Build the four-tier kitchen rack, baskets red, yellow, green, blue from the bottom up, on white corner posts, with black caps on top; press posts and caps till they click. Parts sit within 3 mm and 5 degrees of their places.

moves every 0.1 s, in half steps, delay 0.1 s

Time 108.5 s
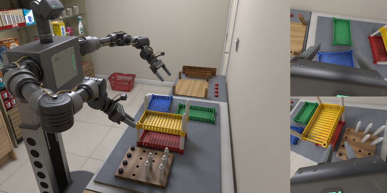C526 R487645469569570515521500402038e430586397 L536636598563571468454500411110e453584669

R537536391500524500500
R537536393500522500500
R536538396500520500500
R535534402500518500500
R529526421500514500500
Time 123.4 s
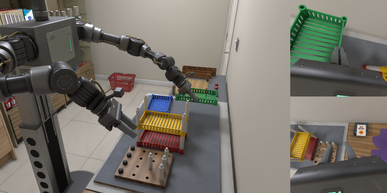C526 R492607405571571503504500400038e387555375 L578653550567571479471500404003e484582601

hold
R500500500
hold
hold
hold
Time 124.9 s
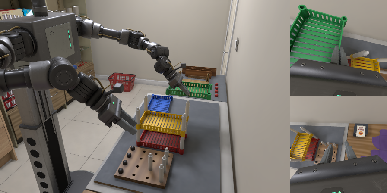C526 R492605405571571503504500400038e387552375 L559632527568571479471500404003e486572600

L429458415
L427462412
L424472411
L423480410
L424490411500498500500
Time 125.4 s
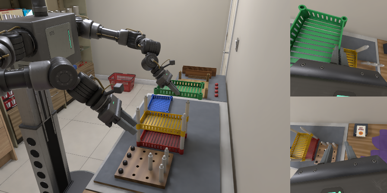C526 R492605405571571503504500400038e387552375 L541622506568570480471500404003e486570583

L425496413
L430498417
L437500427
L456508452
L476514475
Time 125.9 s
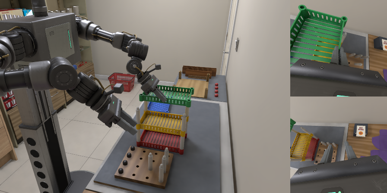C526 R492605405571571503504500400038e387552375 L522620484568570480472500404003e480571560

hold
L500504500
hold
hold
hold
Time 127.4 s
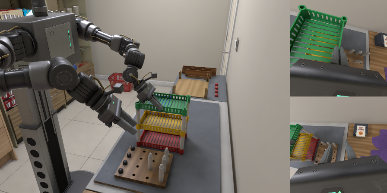C526 R492605405571571503504500400038e387552375 L519629480568571480472500404003e477575557

L498508501
L498506501
hold
hold
R503510505500498500500 L501506502500500500520
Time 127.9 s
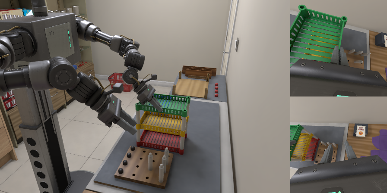C526 R492605405571571503504500400038e387552375 L519631480568571480472500404003e477576557

R506520513 L501504502
R511540527500496500500 L501494502
R515556540500494500500 L501478502
R519574550500492500500 L501454504
R521580556500492500500 L499444513
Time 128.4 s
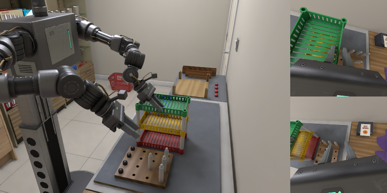C526 R494614411570571506508500400038e391555376 L520628481568571480472500404023e477575557

R520584559500490500500 L498456537
R521584560500488500500 L500476565500502500500e525476551
R521584560499490498500 L502494590500504500500e536460579
R521584560499490498500 L503500609501504502500e537450595
R518586560500490500500 L500502618501504502500e532448606
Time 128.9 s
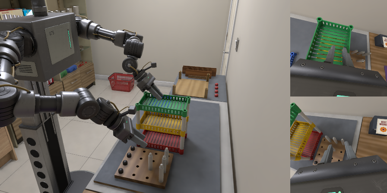C526 R500637426570571512517500401038e401567381 L519620495568570479470500405023e483568567

R520582559500490500500 L498502619501504502500e527436609
R517578554500492500500 L497504618501504502500e520430609
R516566545500492500500 L500504618501506502500e507432615
R512548533 L498502619501506502500e499456624
R506528520499498498500 L497504618501508502500e488490636
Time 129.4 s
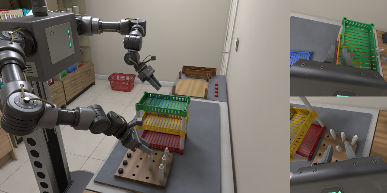C526 R504656439568571517524500403038e411580390 L519620525567571476466501406023e488553595

R501512512 L497504615500508500500e473518643
L499504616500508500500
R500500500 L499502616500506500500
L499502614500506500500
L499502614500506500500
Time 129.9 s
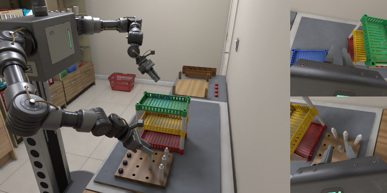C526 R505659441569571517525499403038e412583392 L519621555565571472460501408023e481555632

L499504614500506500500
R500498500 L499502614500506500500
L499502614500506500500
L497502608499506498500
L500502597e416490573
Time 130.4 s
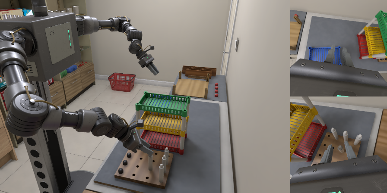C526 R505659441569571517525500403038e412583392 L518622584563571469456501410023e459558663

L499502570500504500500
L500500543
L501502519
hold
hold
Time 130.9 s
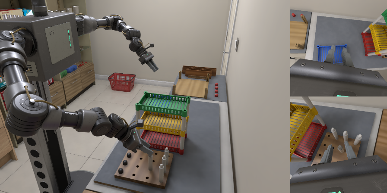C526 R505659441569571517525499403038e412583392 L518622598563571467453501411023e445556674

hold
hold
R503508501
R508520502
R515540504
R521552505
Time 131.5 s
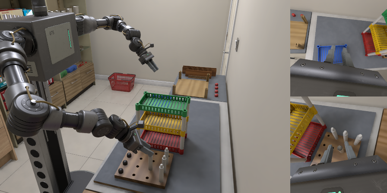C526 R506660441569571517525499403038e413584393 L518622598563571468454501411023e445556674

R518558505
R514550503500500500500
R507540503
R503528501
R500516500
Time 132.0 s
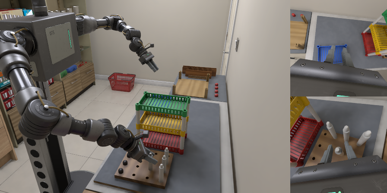C526 R510673442568571518525500403038e417591399 L518623597563571468454501411023e445556674

hold
hold
R499498498500500500462
hold
hold
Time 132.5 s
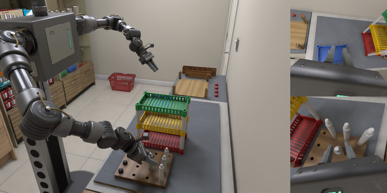C526 R510675442568571517525500403037e417593400 L518623597563571468454501411023e445556674

R500500500
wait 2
R500498500
R500488500
R500472500
R500450500e502466482
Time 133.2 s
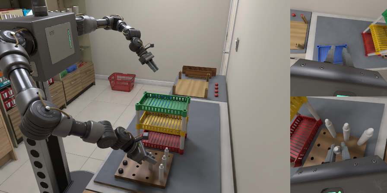C526 R510674442568571517525500403018e417592400 L518623597563571468454501411023e445556674

R500434500
R505424504
R514426510
R530424523500506500500
R548420535500514500500
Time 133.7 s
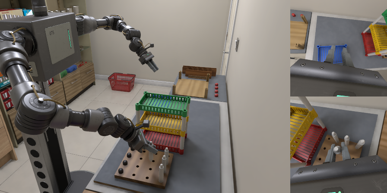C526 R511658443569571517525500403018e417583395 L518622597563571468454501411023e445556674

R559418545500518500500
R566418548500520500500
R566420548500522500500
R564420546500522500500
R564420546500522500500
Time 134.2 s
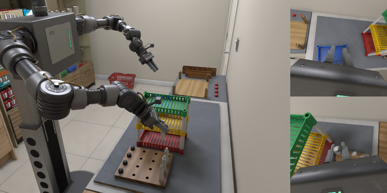C526 R525638454571571507510500400018e432575404 L518623598563571468454501411023e445556674

R564420546500522500500
R563420547498522501500
R563420547498522501500
R556426544500518500500
R550438539500514500500
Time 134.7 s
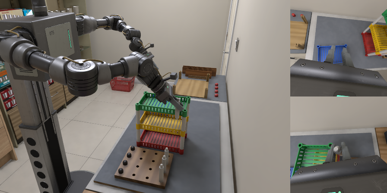C526 R542617466570571493491500400018e449564425 L518623597563571468454501411023e445556674

R534462525500510500500
R522482514500506500500
hold
R503498501
hold
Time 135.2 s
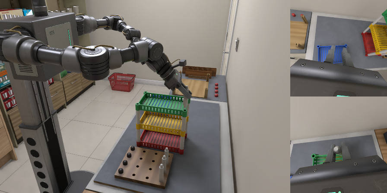C526 R550608472569571488483500402018e456558438 L518623598563571468454501411023e445556674

hold
hold
R499504498
R499508498502500499500
R499516498
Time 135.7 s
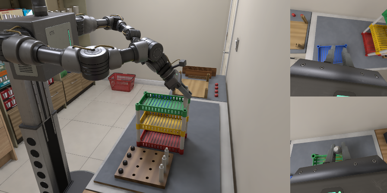C526 R550609472569571488483500401018e456558438 L518623598563571468454501411023e445556674

R499522498
R498528501
R500530500
R500532500498500501500
R503530498499500503500
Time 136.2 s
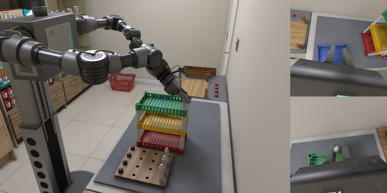C526 R550615472570571488483501402018e455562438 L518623598563571468454501411023e445556674

R502536496
R504544495501500504500
R504546495
hold
hold
R502534496
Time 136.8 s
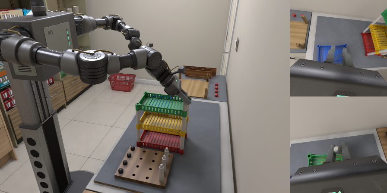C526 R550616472570570488482500402018e455562439 L517622598563570468454501411023e445556674

R501524497501500504500
R500514500499500503500
R500504500500500500520
R500502500
hold
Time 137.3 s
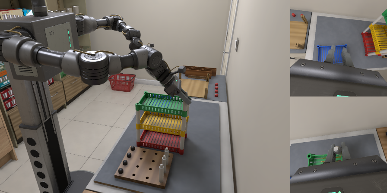C526 R550616472570570488482500402018e455562438 L518623597563571468454501411023e445556674

hold
hold
hold
R497498499
R491490501
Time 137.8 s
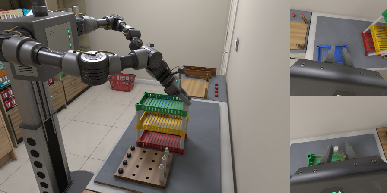C526 R550616472570571488482500402038e455562438 L518622598563571468454501411023e445556674

R479478502
R462468501500498500500
R445464496e488482460
R420474489500496500500
R405492480500492500500
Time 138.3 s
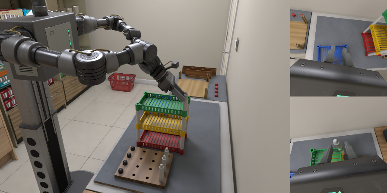C526 R541609472570570489484500401038e453560432 L518623598563571468454501411023e445556674

R405520470501490502500
R418540464499490503500
R443570461499488503500
R463594460498484501500
R484606458500484500500
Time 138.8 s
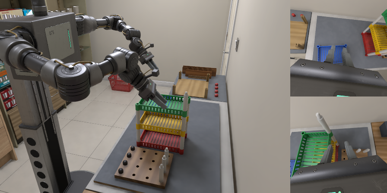C526 R521619464571571495493500400038e443566415 L518622597563571468454501411023e445556674

R497606459500484500500
R507610459500486500500
R512608463500486500500
R514600467500488500500
R514590471501490497500
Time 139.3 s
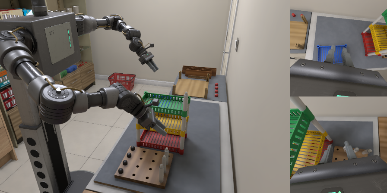C526 R522646454570571504506500400038e430581405 L518622597563571468454501411023e445556674

R512568478501494497500
R507544486
R503518493
hold
hold
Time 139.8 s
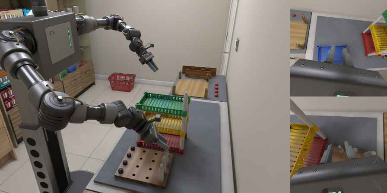C526 R524659449571571507509500400038e428588406 L518622597563571468454501411023e445556674

hold
hold
R504510499
R510520501
R517538503
R521552503
